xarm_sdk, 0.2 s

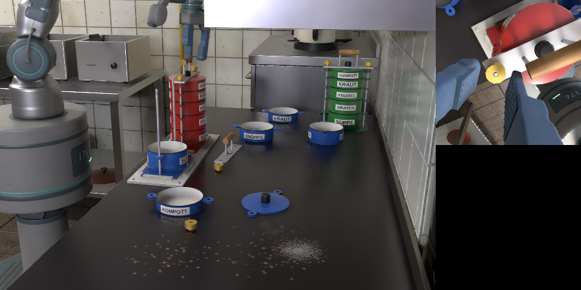R 485 115 267, -5 -5 -100, -73 -68 7, 33. Base. Camera 770 -1426 505, -12 94 -32, 99 13 0
arm.set_servo_cartesian([484.7, 115.4, 267.2, 175.8, 0.0, -46.7])
arm.set_gripper_position(314)
base.move(0.0, 0.0, 0.0)

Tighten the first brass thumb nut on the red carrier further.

arm.set_servo_cartesian([484.3, 114.4, 263.3, 175.9, -0.1, -46.7])
base.move(0.0, 0.2, 0.0)
